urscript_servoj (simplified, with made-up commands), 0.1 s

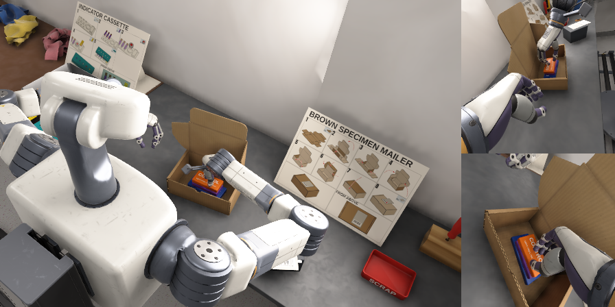R joints 64 19 -91 95 42 -53 40, 511 75 63, 0 0 -100, 69 73 0, 19, tips 15 29 124, 21 64 125, 4 64 125, -12 65 122, -28 67 109. L joints 40 72 -53 99 114 -56 -37, 463 303 132, -23 -24 -94, -63 77 -4, 21, tips 16 -29 124, 22 -65 126, 4 -65 126, -12 -65 122, -28 -67 109. Torso joints 768. Base. Camera -203 -427 1134, 59 35 -73, 57 -82 6
right: servoj([1.1162, 0.3315, -1.5819, 1.6571, 0.7275, -0.9184, 0.6969])
right: rq_move(204)
right: set_thumb([0.015, 0.029, 0.124])
right: set_index([0.021, 0.064, 0.125])
right: set_middle([0.004, 0.064, 0.125])
right: set_ring([-0.012, 0.065, 0.122])
right: set_little([-0.028, 0.067, 0.109])
left: servoj([0.6977, 1.2613, -0.9313, 1.7225, 1.9845, -0.9845, -0.6425])
left: rq_move(200)
left: set_thumb([0.016, -0.029, 0.124])
left: set_index([0.022, -0.065, 0.126])
left: set_middle([0.004, -0.065, 0.126])
left: set_ring([-0.012, -0.065, 0.122])
left: set_little([-0.028, -0.067, 0.109])
set_torso([0.768])
set_base([0.000, 0.000, 0.0000])

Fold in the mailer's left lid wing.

right: servoj([1.1109, 0.3243, -1.6060, 1.6260, 0.7197, -0.8862, 0.7015])
right: rq_move(203)
right: set_thumb([0.015, 0.030, 0.124])
right: set_middle([0.004, 0.063, 0.125])
left: servoj([0.6977, 1.2975, -0.9571, 1.6626, 2.1328, -0.8974, -0.5465])
left: rq_move(201)
set_torso([0.766])
